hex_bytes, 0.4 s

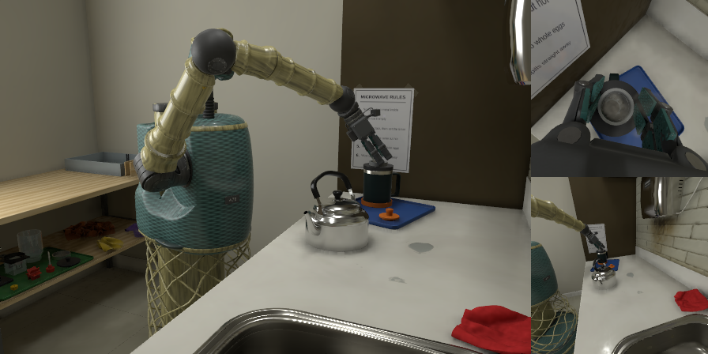R 384 236 1430, 59 81 -2, -3 0 -100, 59. Camera 407, 0 21 98, 100 0 0

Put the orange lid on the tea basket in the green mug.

8008018008008008004A5
